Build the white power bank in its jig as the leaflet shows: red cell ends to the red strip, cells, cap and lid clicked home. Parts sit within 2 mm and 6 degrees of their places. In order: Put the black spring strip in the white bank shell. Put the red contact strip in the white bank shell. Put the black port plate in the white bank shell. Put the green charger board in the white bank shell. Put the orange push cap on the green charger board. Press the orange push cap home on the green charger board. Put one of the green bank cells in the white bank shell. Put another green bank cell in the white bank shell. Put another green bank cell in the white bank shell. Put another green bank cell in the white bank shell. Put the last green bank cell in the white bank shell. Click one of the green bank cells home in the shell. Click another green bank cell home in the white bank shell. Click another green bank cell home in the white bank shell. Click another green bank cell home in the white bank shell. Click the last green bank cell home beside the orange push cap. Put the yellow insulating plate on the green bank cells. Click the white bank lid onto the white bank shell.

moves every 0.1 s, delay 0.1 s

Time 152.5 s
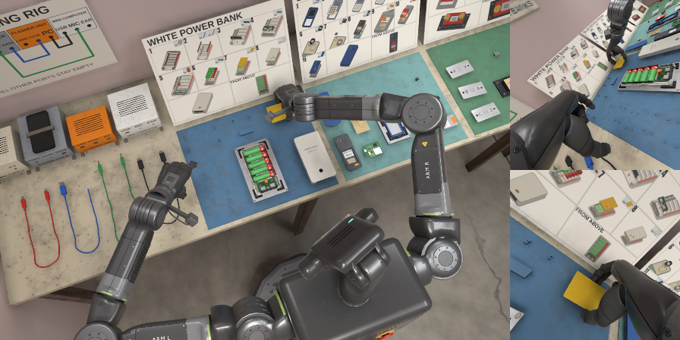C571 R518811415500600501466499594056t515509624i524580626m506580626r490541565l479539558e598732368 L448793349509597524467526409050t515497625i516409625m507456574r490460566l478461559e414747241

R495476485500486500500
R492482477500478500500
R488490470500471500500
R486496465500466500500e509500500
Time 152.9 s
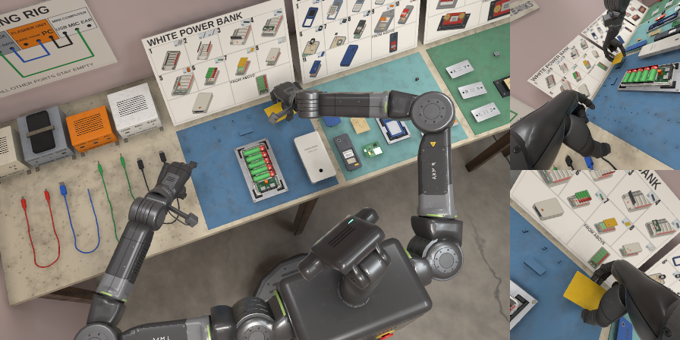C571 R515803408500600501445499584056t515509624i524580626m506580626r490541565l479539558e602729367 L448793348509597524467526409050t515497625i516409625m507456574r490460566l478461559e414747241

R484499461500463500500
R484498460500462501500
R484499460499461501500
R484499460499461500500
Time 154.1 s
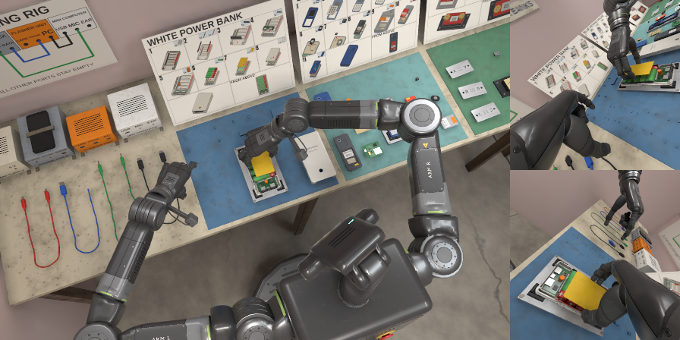C571 R498805369499600500405499467056t515509624i524580626m506580626r490541565l479539558e597747371 L448793348509597524467526409050t515497625i516409625m507456574r490460566l478461559e414747241

hold
hold
R501500499
R500501499
R499503498
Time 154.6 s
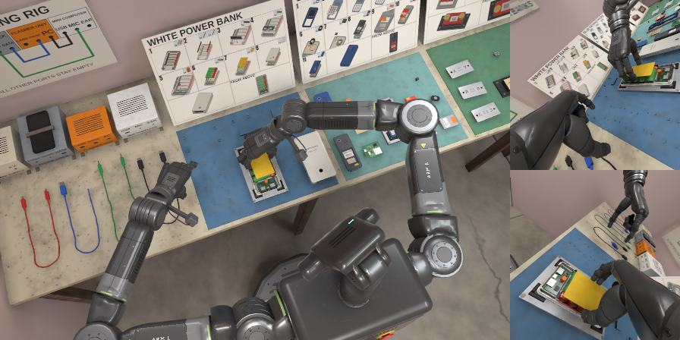C571 R498806368499600500406499466056t515509624i524580626m506580626r490541565l479539558e596747371 L448793348509597524467526409050t515497625i516409625m507456574r490460566l478461559e414747241

R499504498501501500500
R500503499
R501501499
hold
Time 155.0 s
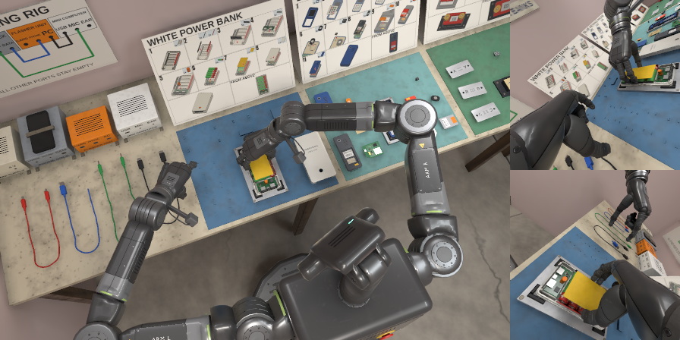C571 R497807368499600501406500467056t515509624i524580626m506580626r490541565l479539558e596747371 L448793348509597524467526409050t515497625i516409625m507456574r490460566l478461559e414747241

hold
R502500500
Rt500502500
Rt500501500
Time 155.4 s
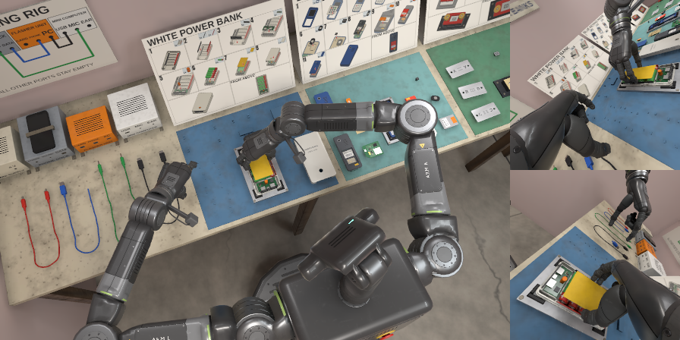C571 R497807368499600501406500467056t515509624i524580626m506580625r490541565l479539558e596748371 L448793348509597524467526409050t515497625i516409625m507456574r490460566l478461559e414747241

R501501499t500499500i500501500m500501500
Rt500498500i500502500
R501500499t500498500i500503500m500503500
R501497500t500497500i500503500
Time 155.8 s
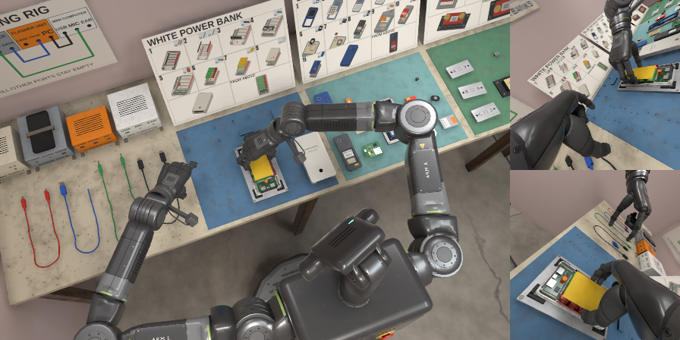C571 R497807368499600501406499467058t515508624i524581626m506581625r490541565l479539558e596748371 L448793348509597524467526409050t515497625i516409625m507456574r490460566l478461559e414747241

R502493500t500494500i500507500m500509501
R504490500t500490500i500512500m500514500r500500501l500500501
R507489500t500486500i500516500m500517500
R516492501t500486499i500517499m500517500
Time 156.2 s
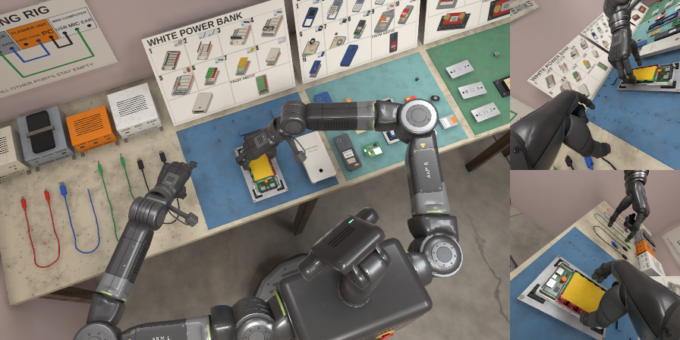C571 R498805368500600501406500467077t515500624i524592626m506592626r490540565l479539559e597746371 L448793349509597524467526409050t515497625i516409625m507456574r490460566l478461559e414747241

R525496502m500511500e522497500
R537498505500499500500e533498499
R545499506e540502497
R552499506e548502493
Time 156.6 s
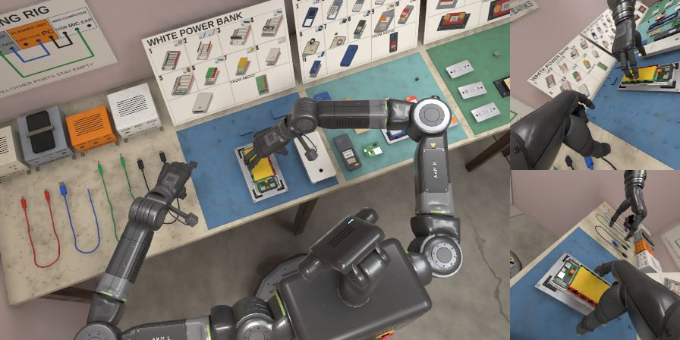C571 R509804370499600501406500466096t515488623i524606624m506606626r490541566l479539559e610746370 L448793348509597524467526409050t515497625i516409625m507456574r490460566l478461559e414747241

R555499506499500500500e549503490
R553500506e546505488
R549503506499499499500e541507487
R539504505e530506489
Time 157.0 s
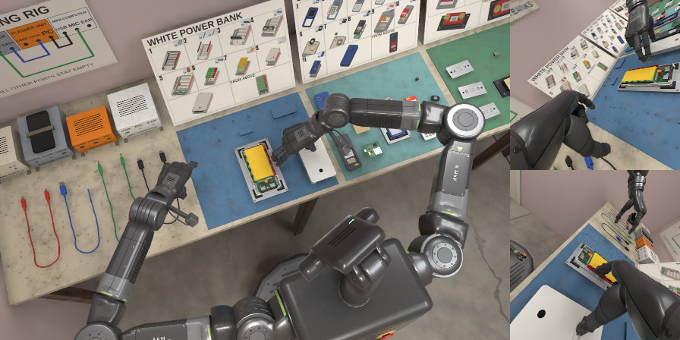C571 R530804372499600501406499466096t515488623i524606624m506606626r490541566l479539559e629748366 L448793348509597524467526409050t515497625i516409625m507456574r490460566l478461559e414747241

R529506504e522505491
R518505501
R510502501
hold
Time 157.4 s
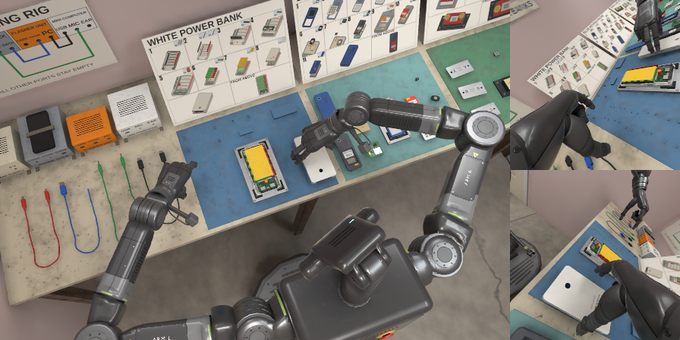C571 R541806374500600500406500465096t515488623i524606624m506606626r490541566l479539559e636749363 L448793349509597524467526409050t515497625i516409625m507456574r490460566l478461559e414747241

hold
hold
hold
R501499499
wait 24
R501501499t500506501i500494501m500498500
R500504499m500495500
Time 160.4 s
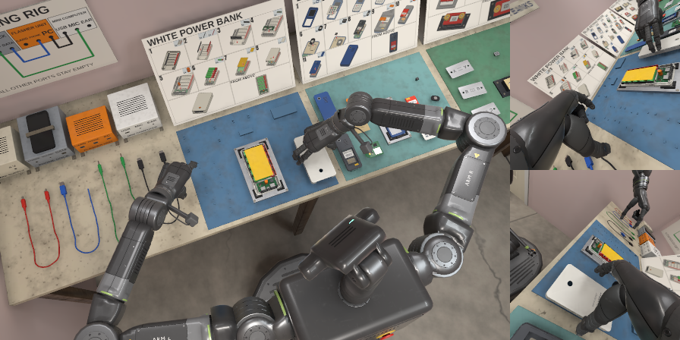C571 R541807374500600500406500465096t515489623i524604625m506606626r490541566l479539559e636749363 L448793348509597524467526409050t515497625i516409625m507456574r490460566l478461559e414747241

R500510500m500496500
R500513500m500501500
R501512500m500498500
R501507499
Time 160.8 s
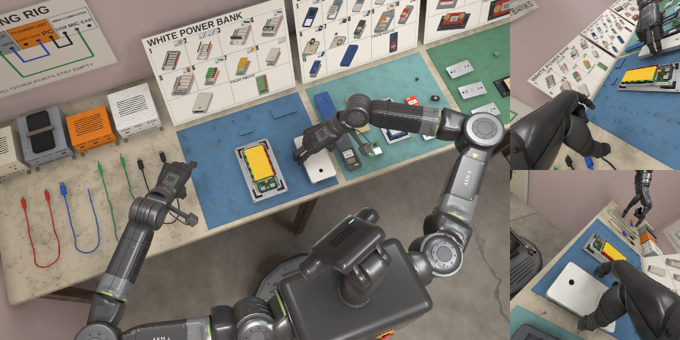C571 R541811374500600500406500465092t515494624i524600625m506603626r490541566l479539559e636752363 L448793349509597524467526409050t515497625i516409625m507456574r490460566l478461559e414747241

R501503499
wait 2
Rt500504500i500497500m500498500
Rt500506500i500495500m500496500
Rt500506500i500495500m500496500
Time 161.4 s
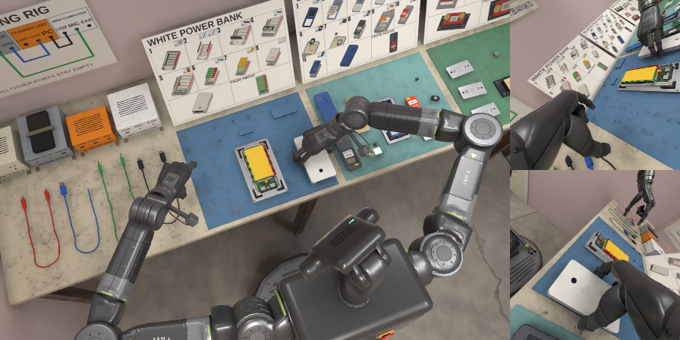C571 R541812374500600500406500465087t515496624i524598625m506599626r490541566l479539559e636752363 L448793348509597524467526409050t515497625i516409625m507456574r490460566l478461559e414747241

Rt500506500i500495500m500495500
Rt500506500i500495500m500495500
Rt500501500i500499500m500495500
Rt500503501m500500499
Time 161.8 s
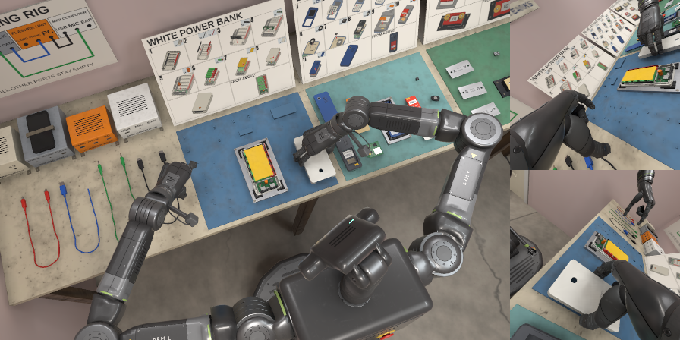C571 R541812374500600500406500465079t515500624i524594625m506593625r490541566l479539559e636752363 L448793349509597524467526409050t515497625i516409625m507456574r490460566l478461559e414747241

Rt501510501i500496501m500498500l500500499
Rt501518501i499492501m500495500r500500497l501500497
Rt501521500i499489501m500491500
Rr500500497
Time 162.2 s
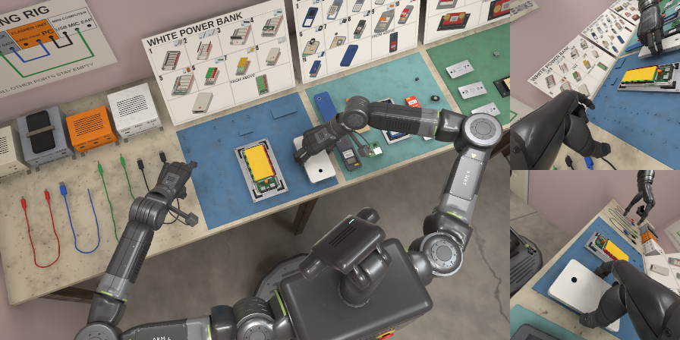C571 R541812374500600500406500465076t515503625i524594625m506594625r490540563l479539557e636752363 L448793348509597524467526409050t515497625i516409625m507456574r490460566l478461559e414747241

R501497499t500518500r500500497l501500498
R501493499l501500498
R500485499r500500497l500500498
R499479499r500500497l500500498
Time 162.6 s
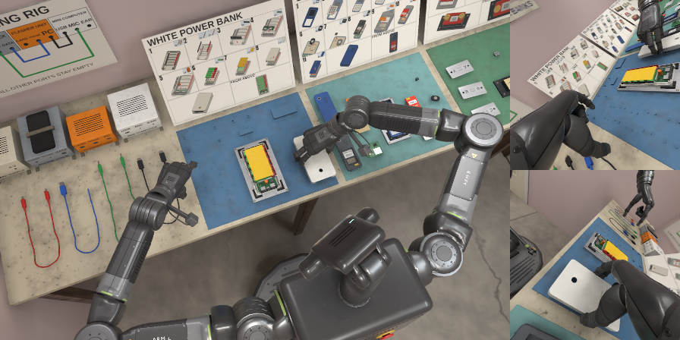C571 R541810374500600500406500465076t514503625i524594626m506594625r490540561l479539555e636751363 L448793349509597524467526409050t515497625i516409625m507456574r490460566l478461559e414747241

R493478498e495488502
R485482496r500501497l500501498e487488505
R473490493e475492510
R461495491e468493512
